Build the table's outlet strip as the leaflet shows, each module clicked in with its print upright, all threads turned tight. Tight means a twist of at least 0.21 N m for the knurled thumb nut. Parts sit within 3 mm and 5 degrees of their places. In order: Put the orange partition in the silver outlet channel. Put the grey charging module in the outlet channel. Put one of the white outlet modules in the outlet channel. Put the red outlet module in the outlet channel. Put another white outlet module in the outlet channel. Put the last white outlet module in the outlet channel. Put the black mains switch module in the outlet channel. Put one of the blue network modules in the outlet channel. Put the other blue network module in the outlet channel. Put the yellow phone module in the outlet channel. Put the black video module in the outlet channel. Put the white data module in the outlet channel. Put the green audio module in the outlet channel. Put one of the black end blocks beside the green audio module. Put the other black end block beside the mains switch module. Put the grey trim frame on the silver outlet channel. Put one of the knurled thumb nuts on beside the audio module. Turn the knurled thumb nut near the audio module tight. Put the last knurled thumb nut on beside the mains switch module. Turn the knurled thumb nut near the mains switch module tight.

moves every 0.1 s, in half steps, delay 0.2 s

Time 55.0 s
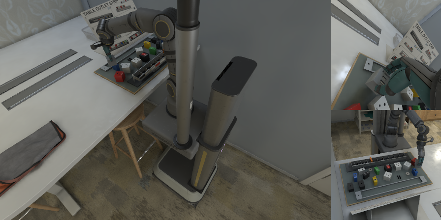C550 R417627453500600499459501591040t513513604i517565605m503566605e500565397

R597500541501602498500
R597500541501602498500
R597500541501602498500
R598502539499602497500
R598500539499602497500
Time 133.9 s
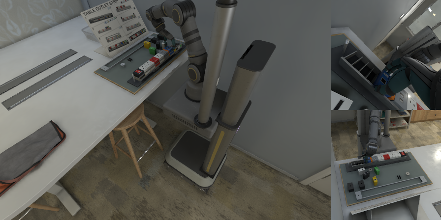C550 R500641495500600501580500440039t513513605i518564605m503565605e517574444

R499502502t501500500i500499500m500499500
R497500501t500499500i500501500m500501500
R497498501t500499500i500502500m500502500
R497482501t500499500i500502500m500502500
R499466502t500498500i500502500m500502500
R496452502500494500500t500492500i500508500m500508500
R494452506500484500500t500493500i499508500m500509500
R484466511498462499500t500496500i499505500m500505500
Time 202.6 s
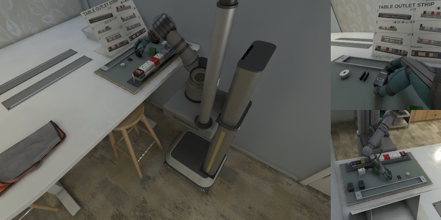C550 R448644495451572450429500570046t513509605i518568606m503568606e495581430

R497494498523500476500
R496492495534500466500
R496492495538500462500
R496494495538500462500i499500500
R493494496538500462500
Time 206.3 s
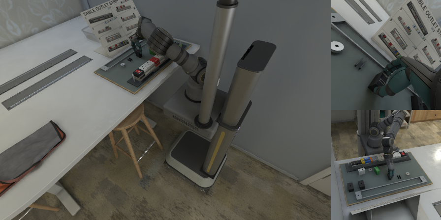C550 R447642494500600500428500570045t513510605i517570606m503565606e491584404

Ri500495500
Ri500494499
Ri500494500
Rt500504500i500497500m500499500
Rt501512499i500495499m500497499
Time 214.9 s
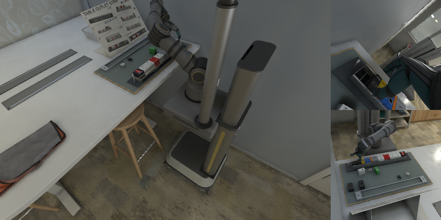C550 R507631504499600498585500447057t513504604i517573605m504573605e488593439

R491500507503412499500
R493500505501414498500
R495498504501432498500
R495500504501452498500
R498500503501474498500
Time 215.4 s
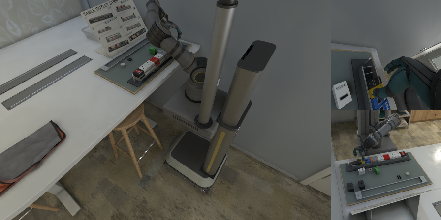C550 R505630505499600499600501501056t513505604i517574605m504574605e489586424

hold
hold
hold
hold
R499496502502500501500e506492497
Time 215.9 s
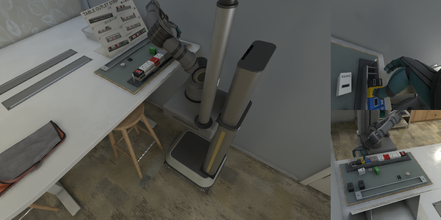C550 R505630505500600499597500523056t513505604i517574605m504574605e491583419

R496484500504496500500e512488491
R492468498508492502500
R490450494512488503500
R486434492516484505500e532472461
R487422490518478506500e543464454
R489414491521474508500e558458453
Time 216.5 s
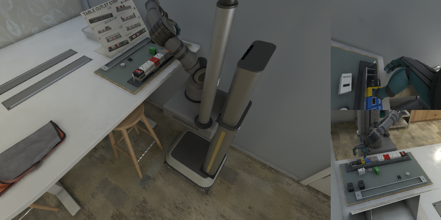C550 R503624505499600504596500528056t513505604i517574605m504574605e493581416

R494412490520472509500e569458454
R500416493520472509500e579458460
R507426500517472510500e588458473
R511444509513470510500e593458487
R512464519508470510500e596462506
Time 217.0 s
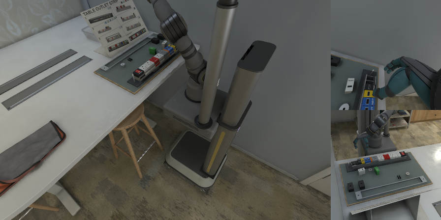C550 R501607503491598518589500545056t513505604i517574605m504574605e505573407

R512490528502468508500e594468522
R507514536498468503500e585476541
R498540543494468499500e573484554
R485560545490468494500e557490566
R476578544488468488500e539496572
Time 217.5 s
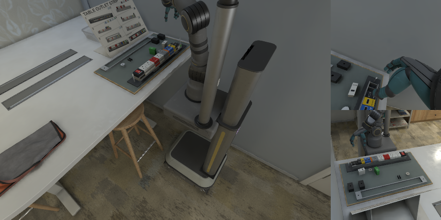C550 R503602507481596518577503564056t513505604i517574605m504574605e524565408

R467588541488468486500
R462594533489470484500
R459592527490472482500e495508564
R459588518492472482500e486510555
R462578513492474482500e481510544
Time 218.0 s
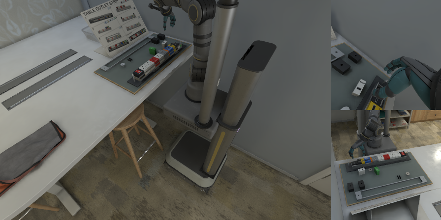C550 R498619515487599506561503579056t513505604i517574605m504574605e533564422

R468566507496478484500e480510534
R476550505495484488500
R483534502498490492500
hold
R497506501499498497500
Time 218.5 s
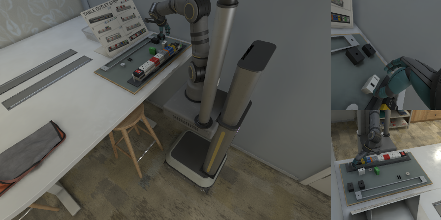C550 R492634517499600500548500588056t513505604i517574605m504574605e529567432

hold
hold
R498520499
R498538499
R498548499
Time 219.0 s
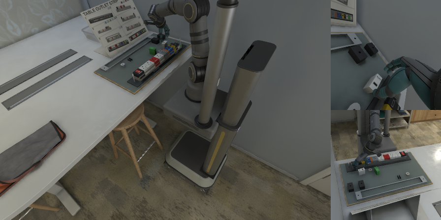C550 R491635517500600500546500589056t513505604i517574605m504574605e529567433

R497542501
R500526500
hold
hold
hold
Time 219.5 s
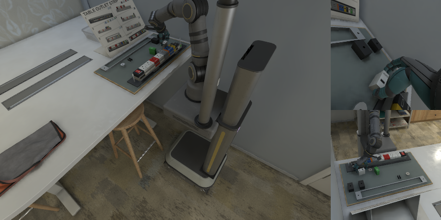C550 R491643517500600500546500589056t513505604i517574605m504574605e528568436

hold
Rt500506500i500496500m500495500
hold
Rt500506500i500496500m500495500
R499500502t500505500i500495500m500495500
Rt500504500i500495500m500495500
Rt500504500i500495500m500495500
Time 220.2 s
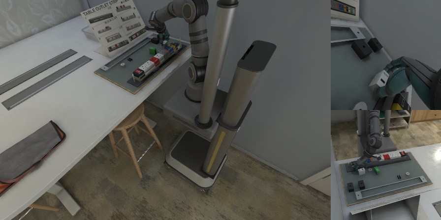C550 R491643517500600500546500589047t513510604i517570605m504569605e528568436

Rt500499500i500498500m500501500
Rt500506500i500497500m500499500
Rt500513498i500493499m500497499
Rt501518497i500490498m500494498
R500490500
R500474500t501517497i500489498m500493499
R500448500
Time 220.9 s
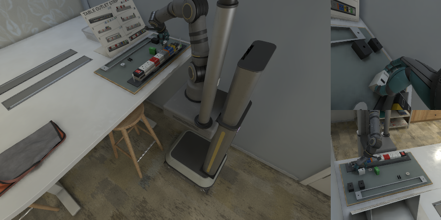C550 R491643517500600500546500589040t513513604i518566605m504566605e528568436

R499424502
R503416499500508500500
R508430498500520500500
R516456493500540500500
R524480491500564500500
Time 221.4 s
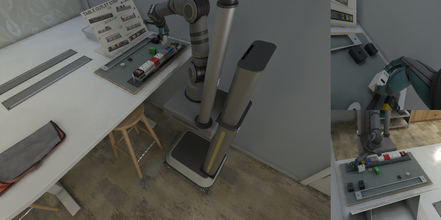C550 R491633517500600500547500588040t513513604i518565605m504566605e529567433

R530492488500582500500
R535498488500594500500
R536500486500598500500
R537500485500598500500
R537500485498598499500
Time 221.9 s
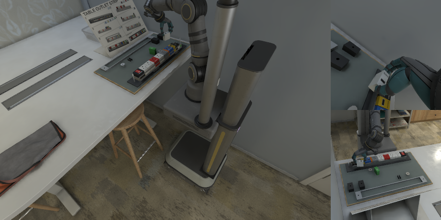C550 R496627514499600500580501559040t513513604i518565605m504566605e526568437

R537500485498598499500
R537500485498598499500
R537500485498598499500
R536500486498590499500
R532502489498580499500
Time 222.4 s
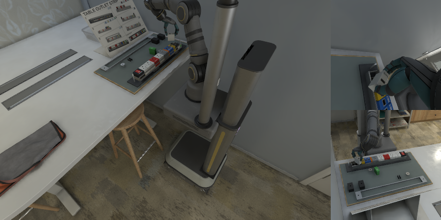C550 R503627511499600500600501492040t513513604i518565605m504566605e522574446

R524506491498560499500
R515512495500538500500
R506514497500518500500e508504510
Rt502517497
hold
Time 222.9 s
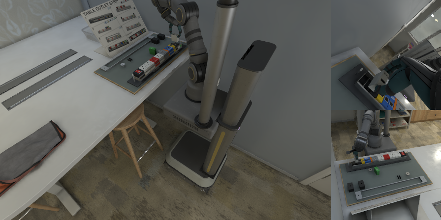C550 R510628509500600500582500442040t513513604i518565605m504566605e522577452

hold
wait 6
R498500499
hold
hold
R500498500
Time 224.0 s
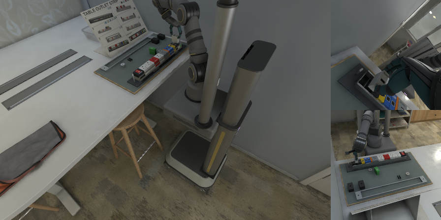C550 R510629509500600500580500440040t513513604i518565605m504566605e523578452

hold
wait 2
R501502503497500501500
R501506503496498502500
R501510503
R500514500
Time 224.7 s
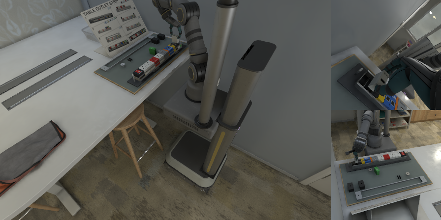C550 R510629508499600500580500440040t513513604i518565605m504566605e523578452

R500514500
R500514500
R500514500
R500514500
R500514500
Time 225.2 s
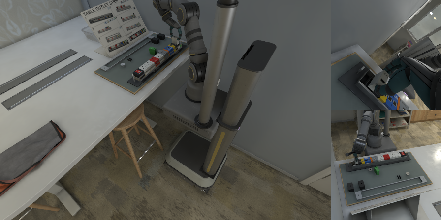C550 R510632509498600498581500441040t513513604i518565605m504566605e523578453

R500514500
R500514500
R500514500
R499514502
R499512502
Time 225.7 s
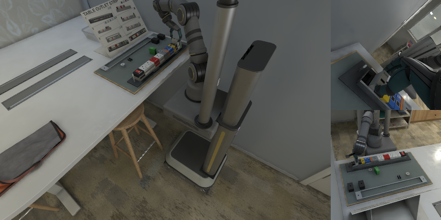C550 R510635508498600498581500441040t513513604i518565605m504566605e523578453

hold
hold
hold
hold
R500512500t502527493i499483496m500490497
R500522500t503537487i499476494m500486496
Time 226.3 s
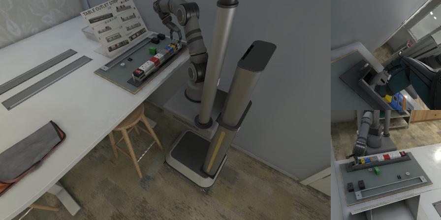C550 R510637508499600498581500441040t513513604i518565605m504566605e523579453

R500528500
R499530502t503537486i500475493
R499528502
R499522502
hold
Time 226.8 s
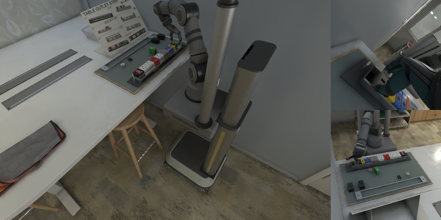C550 R510640508499600499581500441039t513514604i518565605m504565605e522579454

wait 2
R499504502t502529492i499481496m500489498
R499500502t500510498i499493499m500496499
R499498502t500499500i500501500m500501500
R499496502t500499500m500501500
R498482499t500499500i501502500m500502500
R498466499t500498500i500502500m500502500
